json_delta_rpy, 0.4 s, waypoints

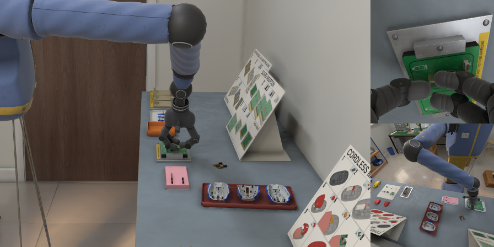R 682 84 819, 5 37 -93, -95 30 8, 1, tips 0 -13 159, 15 11 161, -15 8 159. Base. Camera 327 -2058 1554, 17 94 -29, 99 -17 2

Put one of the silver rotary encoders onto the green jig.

{"arm": {"position": {"x": 0.6, "y": 0.0, "z": 1.9}, "rotation": {"roll": 0.1, "pitch": 0.2, "yaw": -0.2}, "grip": 0.03, "thumb": {"thumb_x": 0.0, "thumb_y": -3.0, "thumb_z": 0.3}, "index": {"index_x": 0.0, "index_y": 3.0, "index_z": 0.0}, "middle": {"middle_x": 0.0, "middle_y": 3.0, "middle_z": 0.0}}}
